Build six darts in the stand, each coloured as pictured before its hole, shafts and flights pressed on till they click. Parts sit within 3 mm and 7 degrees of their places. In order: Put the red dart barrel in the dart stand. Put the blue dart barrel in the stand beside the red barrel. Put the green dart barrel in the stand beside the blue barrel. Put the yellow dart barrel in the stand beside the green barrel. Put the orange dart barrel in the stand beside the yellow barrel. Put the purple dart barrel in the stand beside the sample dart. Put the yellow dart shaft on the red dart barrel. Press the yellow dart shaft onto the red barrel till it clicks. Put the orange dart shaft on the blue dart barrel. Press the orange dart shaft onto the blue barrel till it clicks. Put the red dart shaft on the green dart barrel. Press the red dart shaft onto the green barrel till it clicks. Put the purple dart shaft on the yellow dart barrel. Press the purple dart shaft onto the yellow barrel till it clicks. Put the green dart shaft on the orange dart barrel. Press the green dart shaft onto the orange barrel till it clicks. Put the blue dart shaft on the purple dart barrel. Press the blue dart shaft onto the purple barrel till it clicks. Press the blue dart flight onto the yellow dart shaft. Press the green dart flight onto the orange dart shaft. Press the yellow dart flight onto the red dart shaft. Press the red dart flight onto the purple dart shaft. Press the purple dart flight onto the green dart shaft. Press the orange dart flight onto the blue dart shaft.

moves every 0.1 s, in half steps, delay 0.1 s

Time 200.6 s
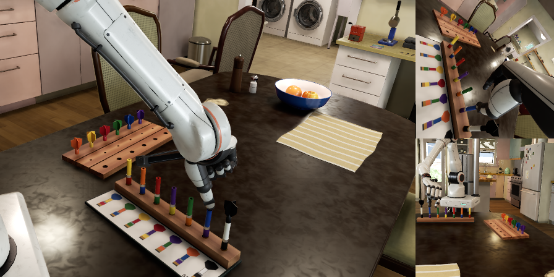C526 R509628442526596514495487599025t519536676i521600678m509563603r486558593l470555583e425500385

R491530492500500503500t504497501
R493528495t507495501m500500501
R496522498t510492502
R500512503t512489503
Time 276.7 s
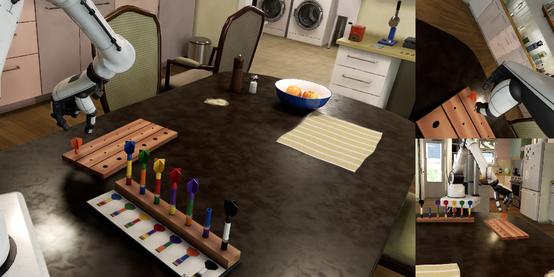C526 R412635522503597525401500512025t522534677i522599678m509562605r486557594l470555585e419511426

R499540498500500500500t500504500i500495500
R500530497t500504500i500495500
R502516499t500504500i500495500
R500506497t500504500i500494500
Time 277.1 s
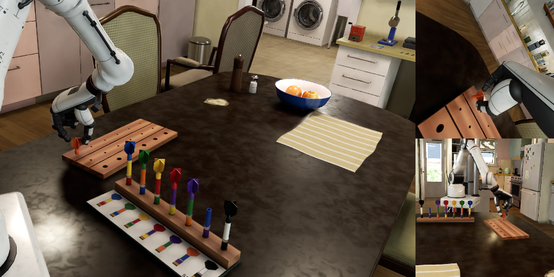C526 R412644522503597525401500512015t522541677i522593678m509562605r486557594l470555585e420514430

Rt500504500i500494500
Rt499504500i500494500
Rt499504500i500494500
Rt499505500i500494500
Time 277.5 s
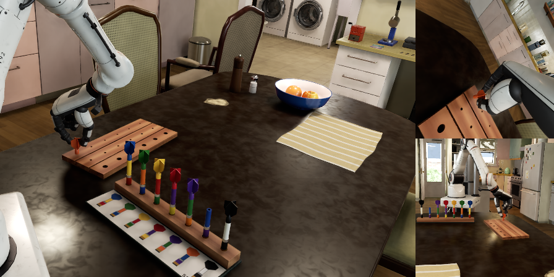C526 R412645522503597525401500512006t521546677i522585679m509562605r486557594l470555585e420515431

Rt500505500i501494500
Rt500505500i501493500
Rt500502500i500497500
Rt501512496i502487495m500500498r500500498l501501499
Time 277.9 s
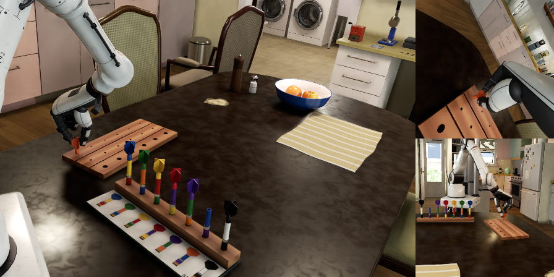C526 R412645522503597525401500512000t521550677i523580679m509562605r486557594l470555585e420515431

Rt503524491i505476489m500499495r500500496l501501496
Rt504534486i506468484r500500496
Rm500500495r500500496l501501496
Ri503468485m500500495r500500496l501501496
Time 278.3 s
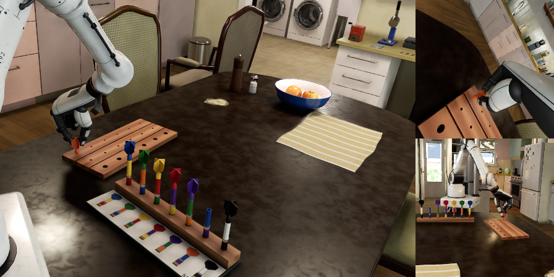C526 R411645522503597525401500512000t522553676i526577678m509561601r486557590l470556581e420515431

Ri504468485r500501496
Rm500500496r500501496l500501497
Rm500500496r500501496l500501497
hold
